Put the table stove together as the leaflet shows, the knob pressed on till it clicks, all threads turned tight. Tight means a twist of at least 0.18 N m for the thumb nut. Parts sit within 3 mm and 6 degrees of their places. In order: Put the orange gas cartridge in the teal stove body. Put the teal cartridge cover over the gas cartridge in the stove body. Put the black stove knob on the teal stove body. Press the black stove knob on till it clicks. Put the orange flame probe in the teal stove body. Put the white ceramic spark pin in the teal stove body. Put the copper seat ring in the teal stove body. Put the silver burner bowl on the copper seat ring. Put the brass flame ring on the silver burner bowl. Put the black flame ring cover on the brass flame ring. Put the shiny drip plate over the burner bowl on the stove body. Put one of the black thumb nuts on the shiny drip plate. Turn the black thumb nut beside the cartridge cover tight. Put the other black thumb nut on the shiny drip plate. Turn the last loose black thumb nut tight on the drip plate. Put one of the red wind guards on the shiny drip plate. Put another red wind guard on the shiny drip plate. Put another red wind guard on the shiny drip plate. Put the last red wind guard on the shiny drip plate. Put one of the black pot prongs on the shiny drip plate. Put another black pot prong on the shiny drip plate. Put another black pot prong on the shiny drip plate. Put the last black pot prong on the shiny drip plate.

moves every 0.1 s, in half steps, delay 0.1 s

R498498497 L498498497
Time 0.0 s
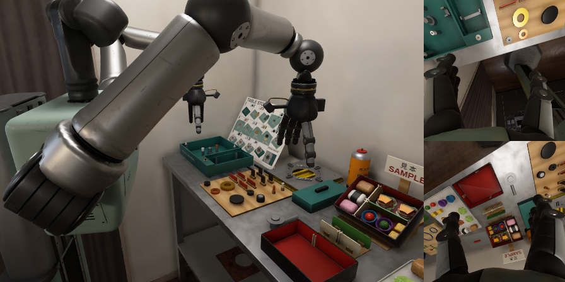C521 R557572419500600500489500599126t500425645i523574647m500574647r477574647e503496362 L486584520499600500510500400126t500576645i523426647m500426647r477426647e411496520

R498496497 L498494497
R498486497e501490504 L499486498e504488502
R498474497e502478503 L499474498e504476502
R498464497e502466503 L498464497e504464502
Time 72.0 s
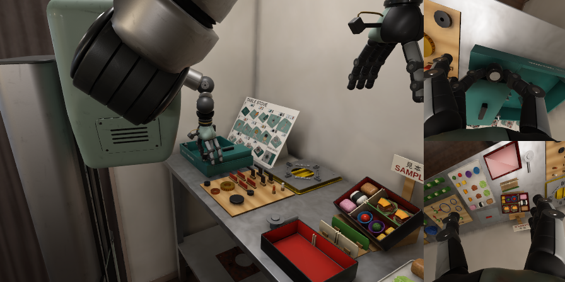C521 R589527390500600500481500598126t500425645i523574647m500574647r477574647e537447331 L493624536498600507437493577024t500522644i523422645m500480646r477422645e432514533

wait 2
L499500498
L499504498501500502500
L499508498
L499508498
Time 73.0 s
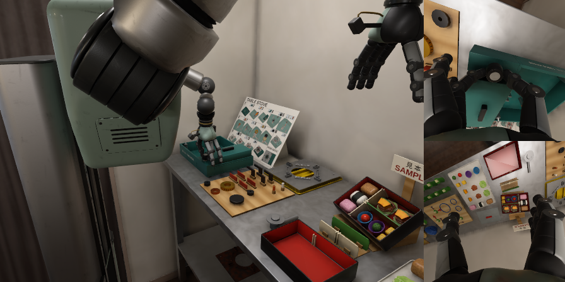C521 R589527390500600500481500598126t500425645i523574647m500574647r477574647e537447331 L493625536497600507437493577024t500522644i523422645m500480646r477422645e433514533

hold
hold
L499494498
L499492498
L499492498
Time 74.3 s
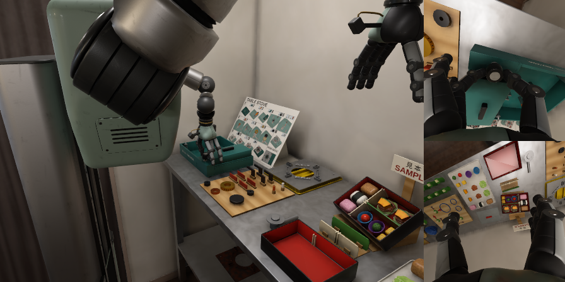C521 R589527390500600500481500598126t500425645i523574647m500574647r477574647e537447331 L493624536497600507437493577024t500522644i523422645m500480646r477422645e433513533

hold
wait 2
L500500496t500477490m500532486
L500500496499500498500
L500500496
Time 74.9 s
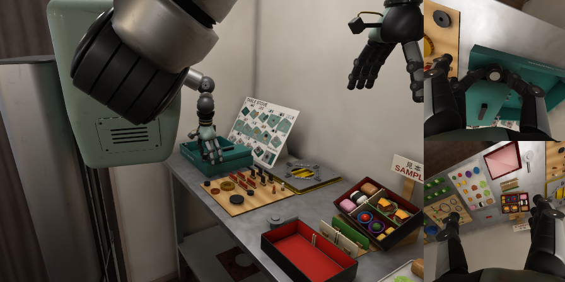C521 R589527389500600500481500598126t500425645i523574647m500574647r477574647e537447331 L493625536497600506437493577024t500522644i523422645m500480646r477422645e432513533

L499502498
L499506498
L498510497
L499498498
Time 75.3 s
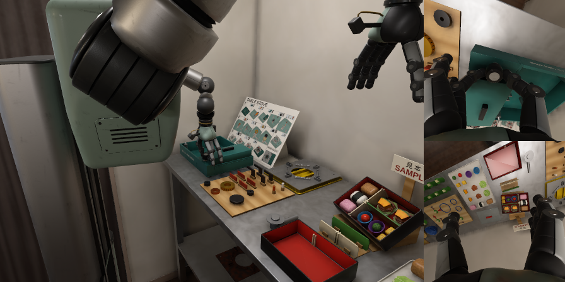C521 R589527389500600500481500598126t500425645i523574647m500574647r477574647e537447331 L493625536498600507437493577024t500522644i523422645m500480646r477422645e433513533

hold
L497498499m500533484
L496498498
hold
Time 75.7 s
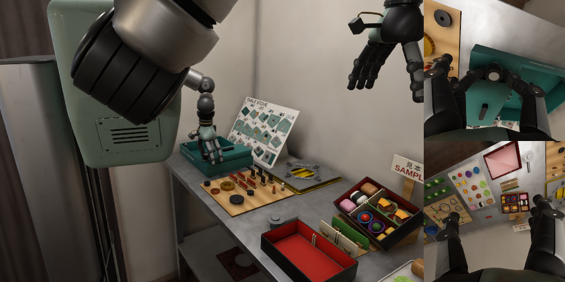C521 R589528390500600500481501598126t500425645i523574647m500574647r477574647e537447331 L494625536498600506437494577024t500521644i523422645m500479646r477422645e433513533

hold
L496496498
L496494498
L499494498
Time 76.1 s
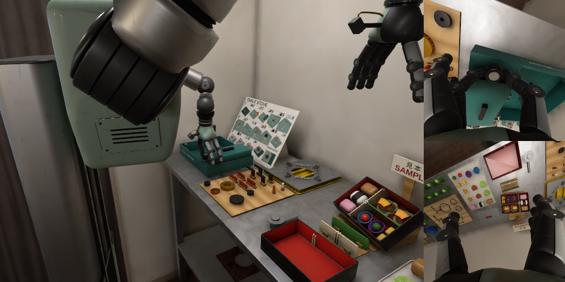C521 R589527390500600500481500598126t500425645i523574647m500574647r477574647e537447331 L493624536497600506437493577024t500521644i523422645m500479646r477422645e432513533

hold
L501496497
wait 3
L497498499499500498500
L494500502494500494500
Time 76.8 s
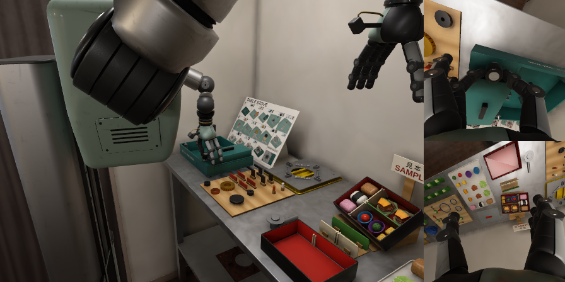C521 R589527389500600500481500598126t500425645i523574647m500574647r477574647e537447331 L493624536497600506437494577024t500521644i523422645m500479646r477422645e432513533

L494502502494500494500
L496502500
L499504498499500498500
L499506498
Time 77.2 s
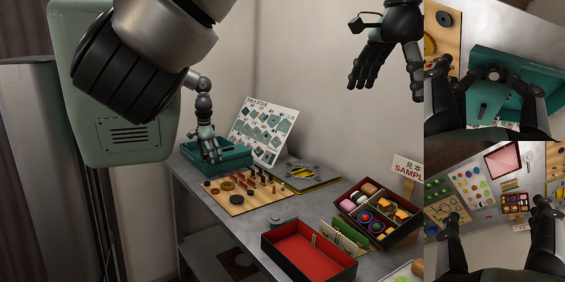C521 R588527390500600500481500598126t500425645i523574647m500574647r477574647e537447331 L493625537500600503437498577024t500521644i523422645m500479646r477422645e430513532

L499510498
L499510498t500479491m500534483
L499506498
L499502498
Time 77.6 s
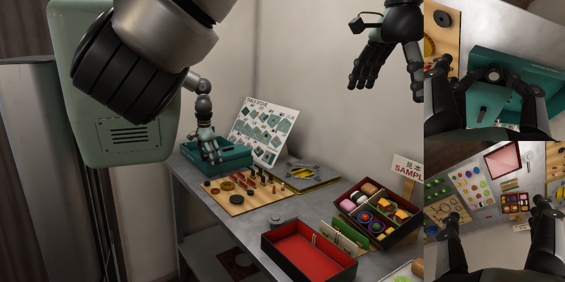C521 R589527389500600500481500598126t500425645i523574647m500574647r477574647e537447331 L493627536501600503437498577024t500521644i523422645m500479646r477422645e431513533

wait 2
L499500498t500484494m500526489
L499498498t500494498m500509497
Lt500501500m500500501
Lm500499500
Lt500501500
Lt500501500m500500499
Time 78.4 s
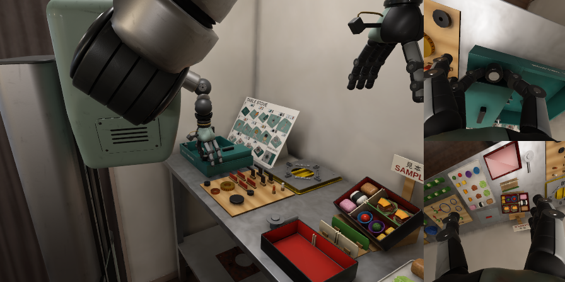C521 R589527390500600500481500598126t500425645i523574647m500574647r477574647e537447331 L493627537501600503437498577029t500524644i523422645m500477647r477422645e431513533

Lt500503500m500498500
L499496498t500507501i500492496m500494500r500492496
L498484497498500501500t500507501i500486492m500494500r500486492
L500470496496500500500t500505501i500486492m500496500r500486492
L500466496t500502500i500487491r500487492
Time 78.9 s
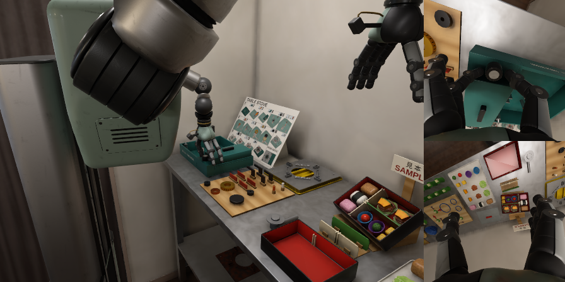C521 R589527390500600500481500598126t500425645i523574647m500574647r477574647e537447331 L493624536500600501437499577040t500530645i523411639m500472647r477411639e430513532

L500470496497500499500i500490493r500490493
L498482497497500499500i500492494r500491494
L499492498i500495496r500493495
Li500496497
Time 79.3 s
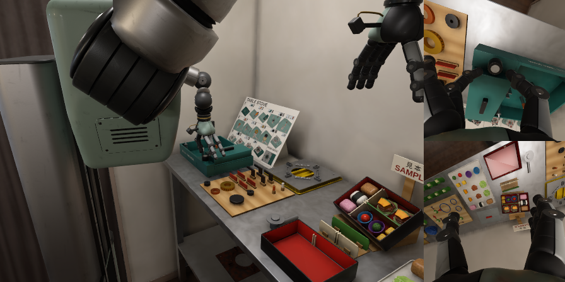C521 R589527389500600500481500598126t500425645i523574647m500574647r477574647e537447331 L493620536501600499437501577041t500530645i523401632m500471647r477399631e428513532

hold
Lt500499500i500498498m500502500
L498498497t500496500m500505500
L498500497r500498498
L498500497t500496500m500505500
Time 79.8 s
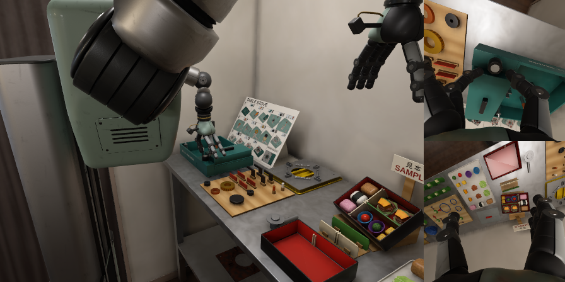C521 R589527390500600500481500598126t500425645i523574647m500574647r477574647e537447331 L493620536501600499437501577036t500529645i523398629m500474647r477399631e428513532

Lt500496500m500505500
Lt500496500m500505500
L498500497t500496500m500505500
Lt500496500m500505500
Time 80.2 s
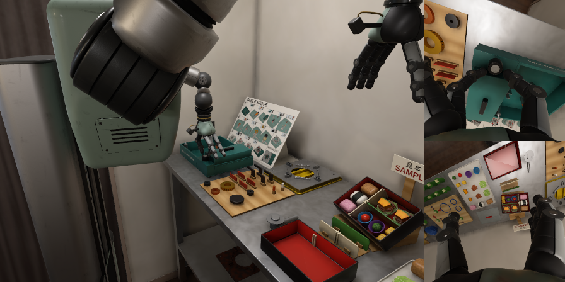C521 R589527390500600500481500598126t500425645i523574647m500574647r477574647e537447331 L493620536501600499437501577027t500524644i523398629m500480647r477399631e428513532

L499500498t500496500m500505500
L499500498t500496500m500505500
L498502497t500496500m500505500
L498502497t500496501m500505500
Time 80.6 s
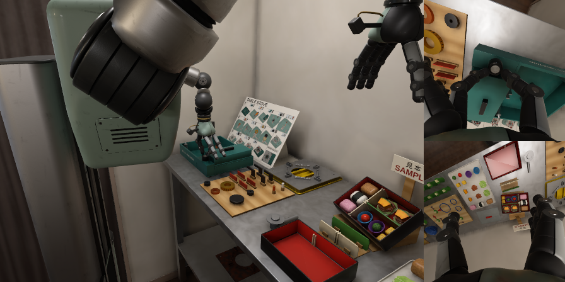C521 R589527389500600500481500598126t500425645i523574647m500574647r477574647e537447331 L493621536501600499437501577017t500520644i523398629m500485647r477399631e428513532

L499504498t500496501m500505500
L499510498t500496500m500505500
L497516499t500495500m500505500
L496520500t500497500
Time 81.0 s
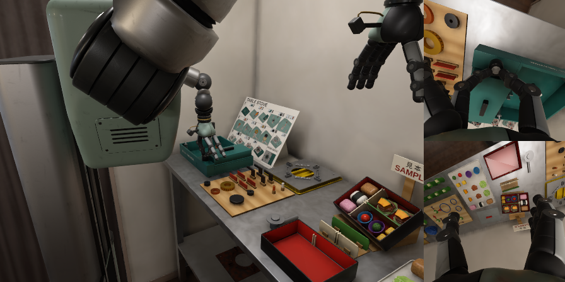C521 R589527389500600500481500598126t500425645i523574647m500574647r477574647e537447331 L494622536501600499437501577009t500517645i523398629m500490646r477399631e429513532

L494526502501500502500t500499500
L495528503m500504500
L495532503
Lm500503501
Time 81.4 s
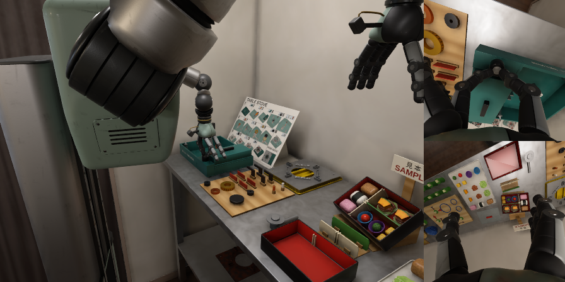C521 R588527388501600500481500598126t500425645i523574647m500574647r477574647e538447332 L494622535501600500437500578009t500518645i523398629m500491645r477399631e430513533

Lt500499500
Lm500502502
hold
Lt500499500m500497502r500497497
Lt500502500m500493502
L492528505t500507500m500485502
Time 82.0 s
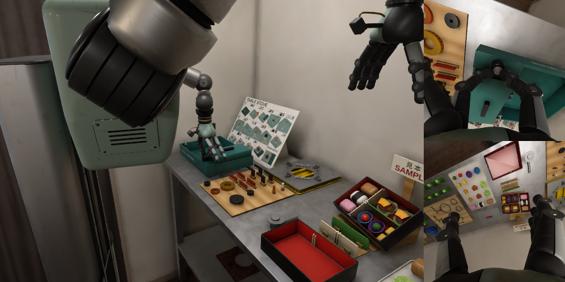C521 R589528388500600500481500598126t500425645i523574647m500574647r477574647e538447332 L494622535501600501437500577009t500519645i523398629m500491644r477399631e431513533

Lt500511501m500481503
Lt500513501m500480503
L495522503t500516503m500477505
Lt500519504m500475506
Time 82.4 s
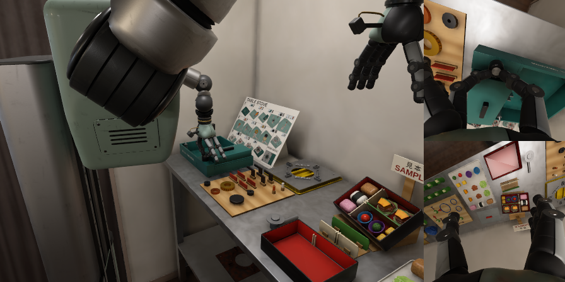C521 R589527389500600500481500598126t500425645i523574647m500574647r477574647e537447332 L493623536500600500437500577012t500518641i523398629m500488641r477399631e430513533

Lt500520504m500472507
L497512499t500507501m500469508
L499496498t500499500m500467509
L501478494t500495500m500465509
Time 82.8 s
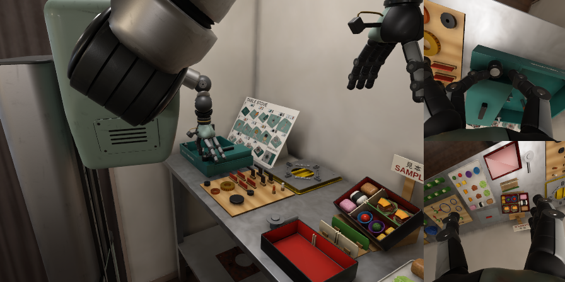C521 R588527389501600500481500598126t500425645i523574647m500574647r477574647e537447332 L493624536501600500437501577036t500536645i523398629m500482641r477399631e430513532

L510460489502496499500m500489503
L519452478502490499500m500511499
L538464463502478499500m500517498
L560484449500468500500m500513498
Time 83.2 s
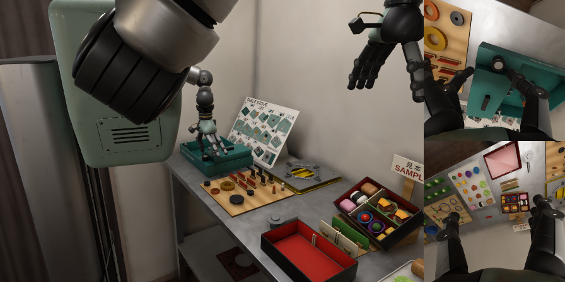C521 R589527390500600500481501598126t500425645i523574647m500574647r477574647e537447331 L496616534501600500433501574051t500531645i523398629m500462648r477399631e430512533

L581498438499458498500
L593504430501452497500
L596508427501450497500
L595512422500450496500e622500505
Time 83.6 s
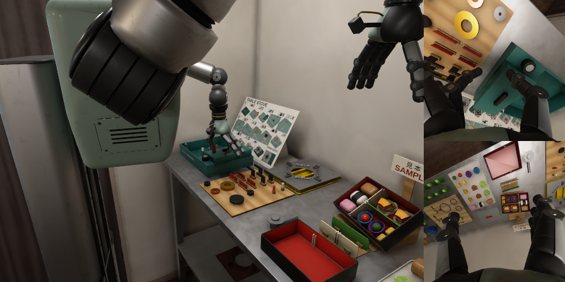C521 R589527390500600500481501598126t500425645i523574647m500574647r477574647e537447331 L514616520502600501413502549042t500531645i523398629m500471647r477399631e451514536

L593516423500450496500e626500493
L596516424500450496500
L593520423500450496500
L593520426500450496500
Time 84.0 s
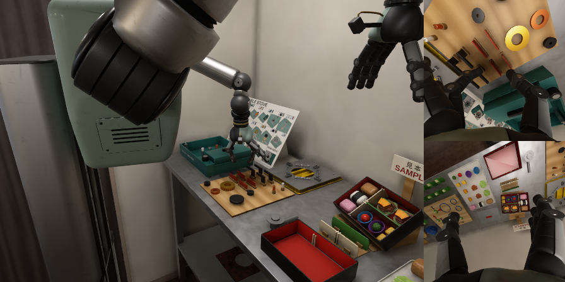C521 R589527389501600500481500598126t500425645i523574647m500574647r477574647e537447331 L535620503504600501401504514042t500531645i523398629m500471647r477399631e478515533

L589518428500452496500
L584518431498456494500
L565524446500466496500
L546530461498474497500
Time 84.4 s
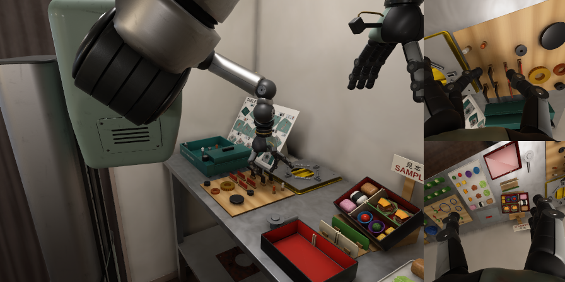C521 R589527389500600500481500598126t500425645i523574647m500574647r477574647e537447331 L555625489506600502402506480042t500531645i523398629m500471647r477399631e498520524

L524532478499486498500
L508530490501494497500
L499520498e509508492
Le507498496
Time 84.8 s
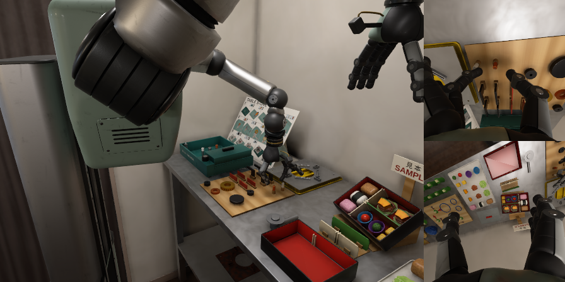C521 R589527389500600500481500598126t500425645i523574647m500574647r477574647e537447331 L559632485506600502405507470042t500531645i523398629m500471647r477399631e502523521

L499498498
hold
hold
hold
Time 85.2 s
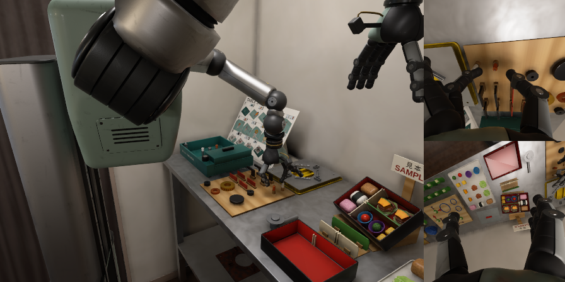C521 R589527389500600500481500598126t500425645i523574647m500574647r477574647e537447331 L559632485507600502405507470042t500531645i523398629m500471647r477399631e503523521

L497500499t500496500m500504500r500498498
L497502499t500492500m500507500
L497504499t500489500m500510500
L499504498497500499500t500495499m500506499r500498498
L499502498t500484494i500501502m500523491r500500499
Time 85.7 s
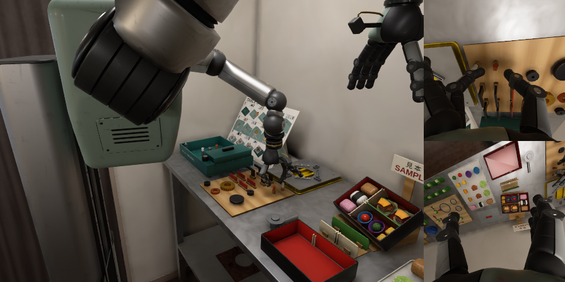C521 R589527390500600500481500598126t500425645i523574647m500574647r477574647e537447331 L559633485507600502405507470027t500523645i523398629m500478647r477400632e502523521

L499504498t500497500i500499500m500502500r500497497
L498512497t500497500i500500501m500502500r500497497
L496518498t500488496i500504504m500515494r500498498
L497518499t500501501i500501500m500497502r500496496
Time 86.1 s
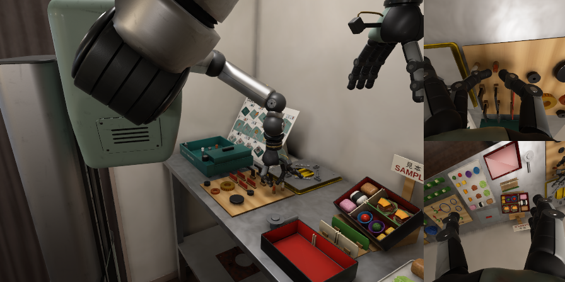C521 R589527390500600500481500598126t500425645i523574647m500574647r477574647e537447331 L559636485507600501405507470013t500517644i523397629m500486645r477402633e502525520

L499514498r500498498
L498510497t500506502i500498498m500490504r500495495
Lm500495502
Lt500502501m500498501
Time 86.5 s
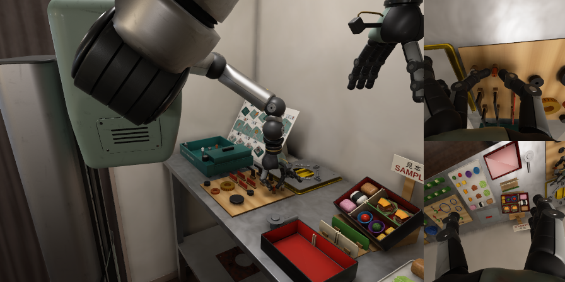C521 R589527390500600500481500598126t500425645i523574647m500574647r477574647e537447331 L559638485507600501405507470017t500518644i523398629m500483647r477403634e503526520

L496498498
Lt500499500m500503499
Lt500495500m500506499
L499498498m500506500
